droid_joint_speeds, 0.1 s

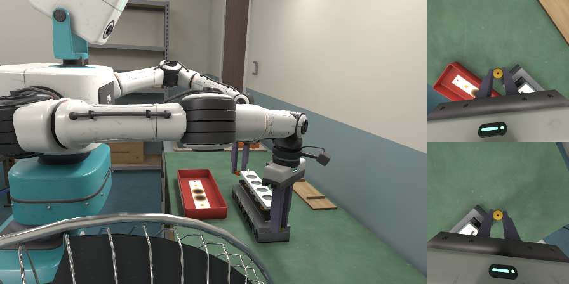R joints 97 18 -105 66 -79 81 -86, 569 -119 83, 0 0 -100, -74 -67 0, 27. L joints 105 38 -120 75 107 -74 85, 557 282 77, 0 0 -100, 80 -60 0, 27. Torso joints 352. Base. Camera 283 -799 483, 15 95 -26, 99 -14 5

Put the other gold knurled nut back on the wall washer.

[0.20, -0.22, 0.21, -0.23, 0.10, 0.34, -1.45, 0.84, 0.29, -0.20, 0.00, -0.09, 0.27, -0.24, 1.37, 0.84, -0.006, 0.000, 0.000, 0.00]
